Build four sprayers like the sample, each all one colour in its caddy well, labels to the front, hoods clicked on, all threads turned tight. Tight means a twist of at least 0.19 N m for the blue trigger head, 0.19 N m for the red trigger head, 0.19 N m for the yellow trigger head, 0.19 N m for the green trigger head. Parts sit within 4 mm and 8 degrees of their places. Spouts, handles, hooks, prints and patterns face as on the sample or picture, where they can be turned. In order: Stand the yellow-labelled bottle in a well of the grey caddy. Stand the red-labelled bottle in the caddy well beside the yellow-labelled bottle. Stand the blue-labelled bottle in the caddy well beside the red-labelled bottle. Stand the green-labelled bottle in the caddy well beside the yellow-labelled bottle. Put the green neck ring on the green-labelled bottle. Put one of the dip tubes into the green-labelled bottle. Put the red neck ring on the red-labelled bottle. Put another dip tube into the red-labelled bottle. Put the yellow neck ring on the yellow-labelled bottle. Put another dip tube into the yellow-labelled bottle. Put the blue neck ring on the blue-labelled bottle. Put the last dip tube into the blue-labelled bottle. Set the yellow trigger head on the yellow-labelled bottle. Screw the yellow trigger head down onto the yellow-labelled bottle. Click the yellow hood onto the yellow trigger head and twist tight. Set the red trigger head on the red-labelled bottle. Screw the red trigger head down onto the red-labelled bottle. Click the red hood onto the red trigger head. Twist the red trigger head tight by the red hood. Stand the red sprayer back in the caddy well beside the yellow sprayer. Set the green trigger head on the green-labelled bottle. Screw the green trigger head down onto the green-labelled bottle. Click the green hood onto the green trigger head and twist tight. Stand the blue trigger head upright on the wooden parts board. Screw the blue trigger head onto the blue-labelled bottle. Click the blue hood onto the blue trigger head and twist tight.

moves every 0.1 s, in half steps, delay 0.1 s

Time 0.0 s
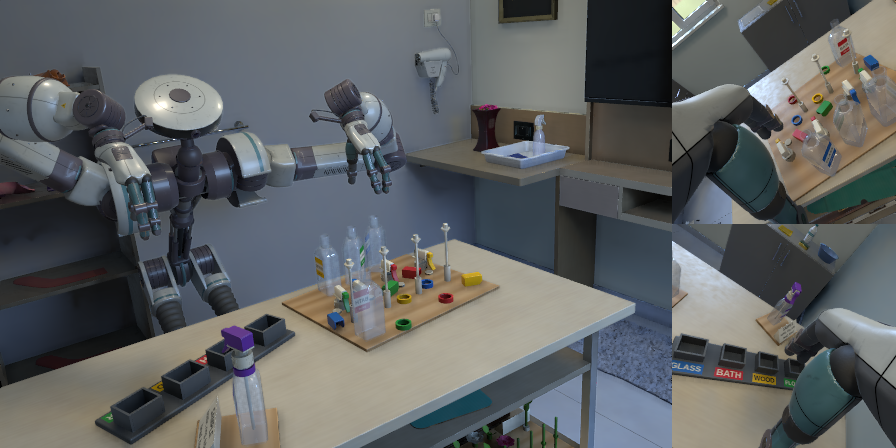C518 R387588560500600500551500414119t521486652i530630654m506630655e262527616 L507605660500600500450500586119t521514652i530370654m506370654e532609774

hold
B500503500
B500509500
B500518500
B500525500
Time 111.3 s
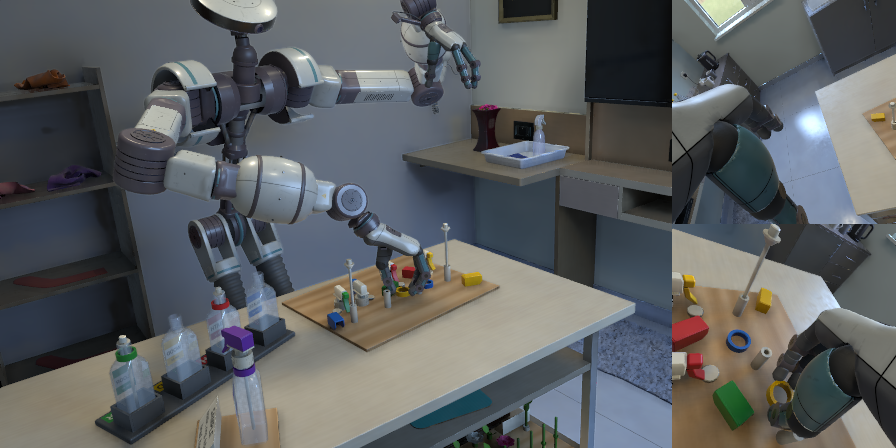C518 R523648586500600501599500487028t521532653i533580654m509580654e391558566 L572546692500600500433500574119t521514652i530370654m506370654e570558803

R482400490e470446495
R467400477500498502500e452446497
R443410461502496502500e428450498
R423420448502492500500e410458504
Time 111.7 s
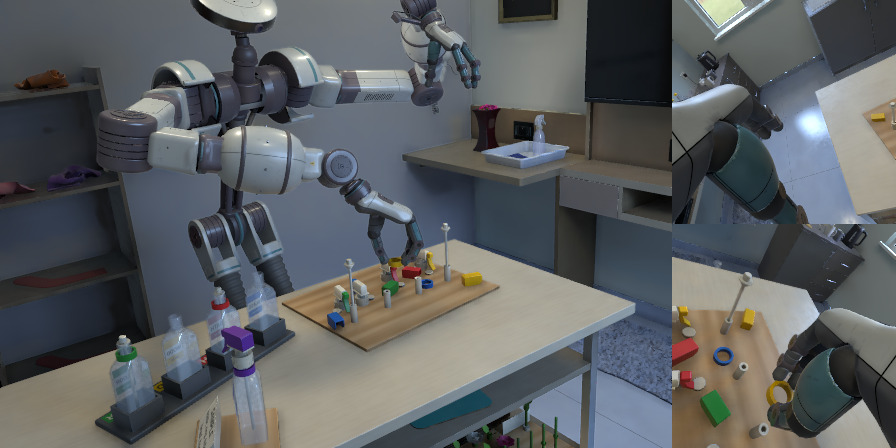C518 R518627583500600501599500488028t521532653i533580654m509580654e384547565 L572546692500600500433500574119t522514652i530370654m506370654e570558803

R408434438500492500500e396470507
R402438434500492500500e394476513
R398458433502490502500e396490517
R400456429502490500500e397492523
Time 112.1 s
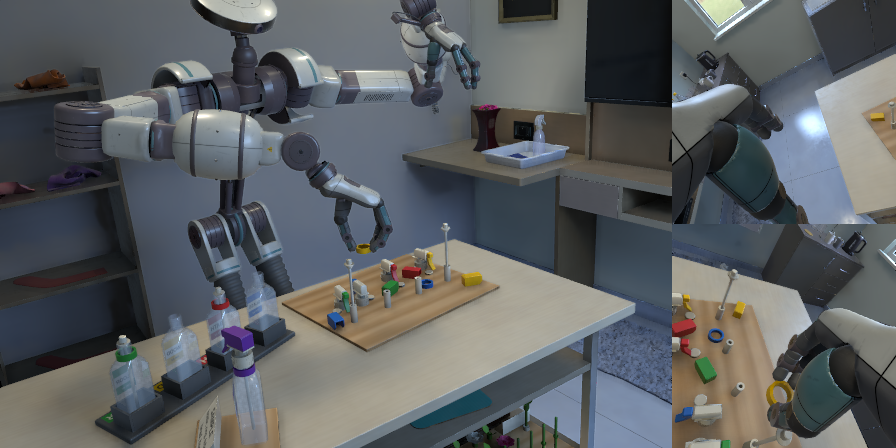C518 R499614570501600501600499493028t521532653i533580654m509580654e364540567 L572546692500600500433500574119t521514652i530370654m506370654e570559803

R396468427500490502500e403500526
R392474427500492502500e409504528
R392478427502492502500e415506530
R392478425502490502500e425506530
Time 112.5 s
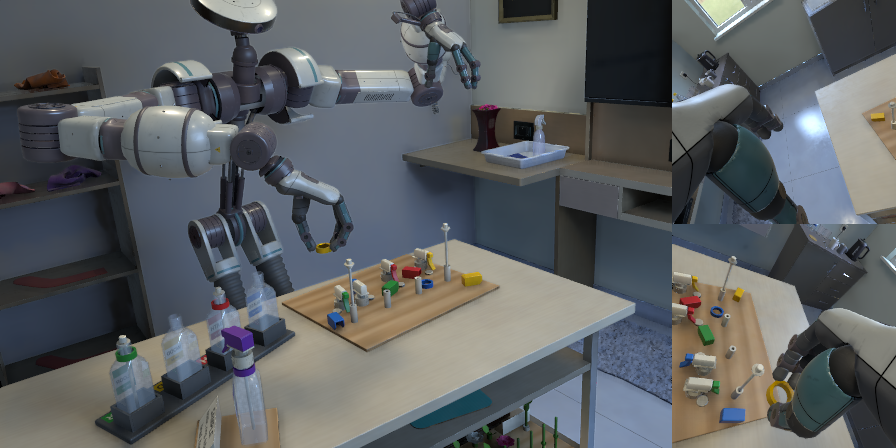C518 R477607556501600501600499500028t521532653i533580654m509580654e343539572 L572546692500600500433500574119t521514652i530370654m506370654e570559803

R392486425500490502500e431506530
R392494427500490502500e435508530
R392494425500490500500e443508529
R390494425500490502500e451506527
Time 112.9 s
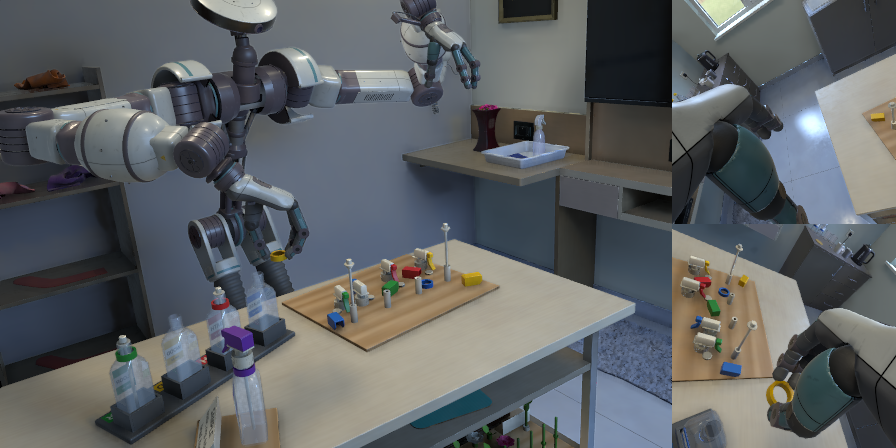C518 R455604541501600501600498507028t521532653i533580654m509580654e327541579 L572546692500600500433500574119t521514652i530370654m506370654e570559803

R390502425500492502500e457506525
R392508427500492502500e465506521
R392516427500490502500e476506515
R396520429500490502500e484506512
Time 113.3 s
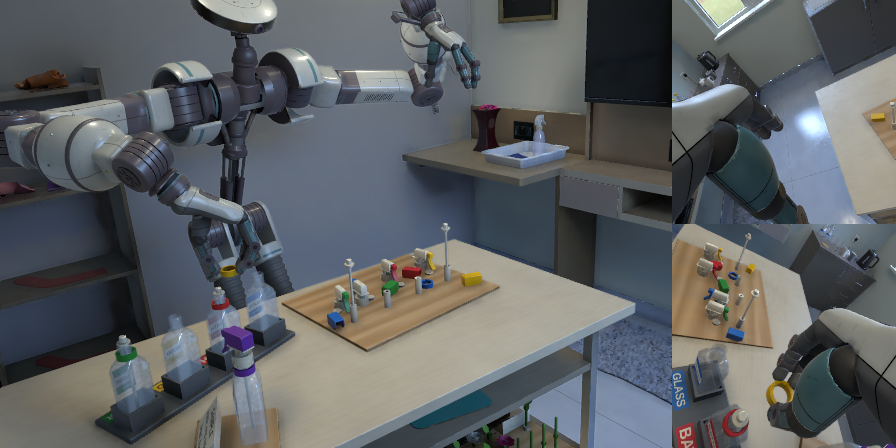C518 R432604525502600500599498514028t521532653i533580654m509580654e318542584 L572546692500600500433500574119t521514652i530370654m506370654e570559803

R406530436500492502500e490508508
R419540446500494502500e496506502
R443544463500496502500
R467534475
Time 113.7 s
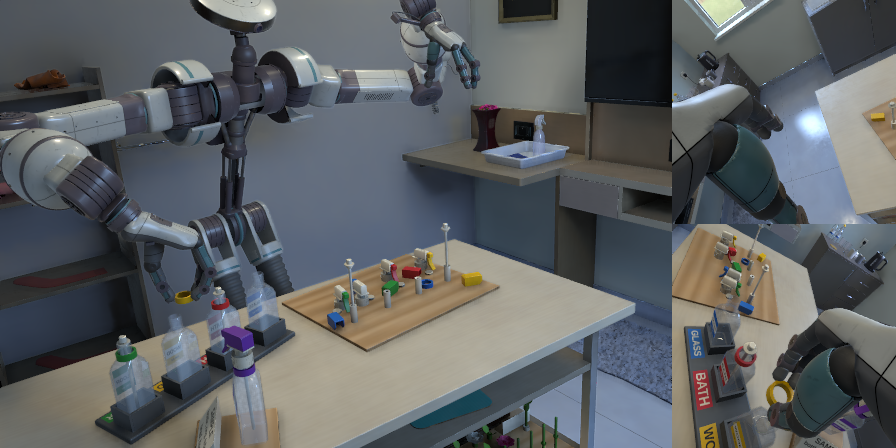C518 R413611513502600501598498520028t521532653i533580654m509580654e315544586 L572546692500600500433500574119t521514652i530370654m506370654e570558803

R486520488500498502500
hold
hold
hold
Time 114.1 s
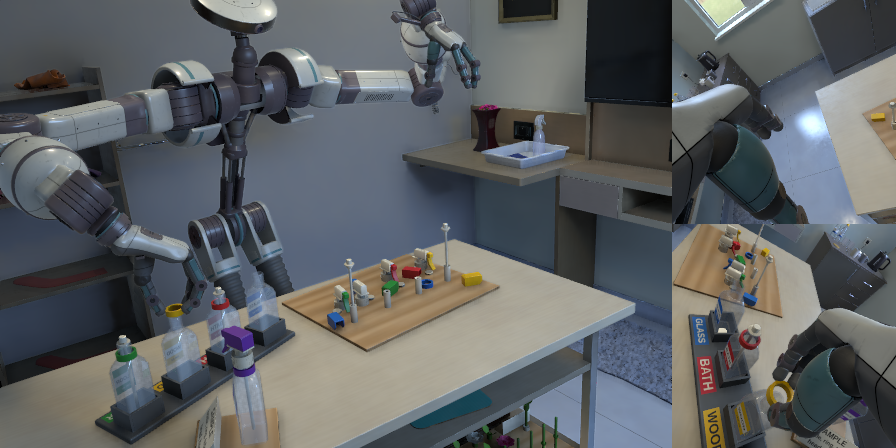C518 R410614510501600501598499521028t521532653i533580654m509580654e316545585 L572546692500600500433500574119t521514652i530370654m506370654e570559803

hold
R498504498500500502500
R496508498500500504500
R498512498500500504500
R500512500
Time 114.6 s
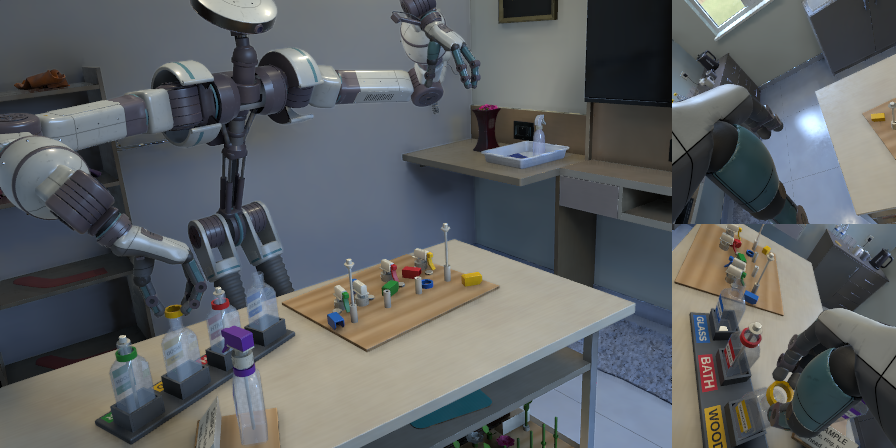C518 R410615510500600501598500521028t521532653i533580654m509580654e316545585 L572546692500600500433500574119t521514652i530370654m506370654e570559803

R500512500
R498512500
R500512500
R500512500
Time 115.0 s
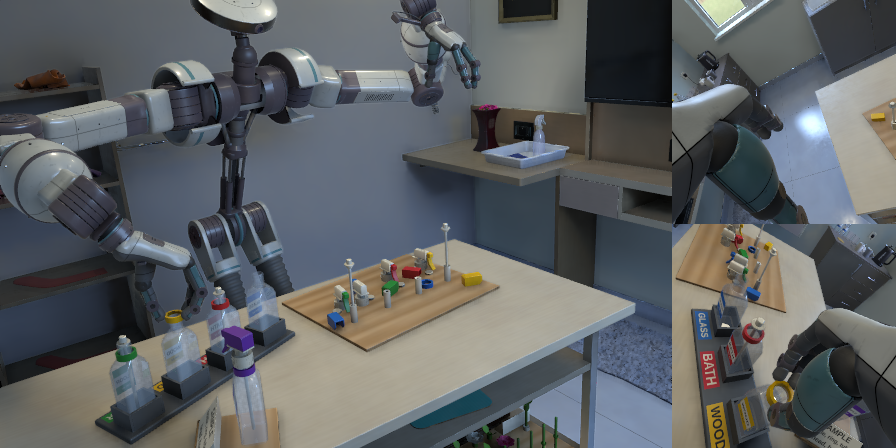C518 R409618510499600501598501521028t521532653i533580654m509580654e317545585 L572546692500600500433500574119t521514652i530370654m506370654e570559803

R500512500
R500512500
R500512500
R500512500
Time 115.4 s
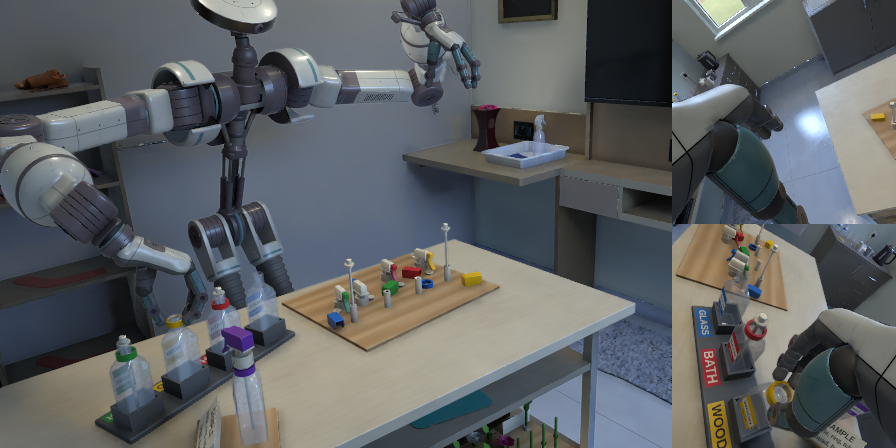C518 R409620510499600500598501521028t521532653i533580654m509580654e317546585 L572546692500600500433500574119t521514652i530370654m506370654e570559803

R500512500
R500512500
R500512500
R500510500
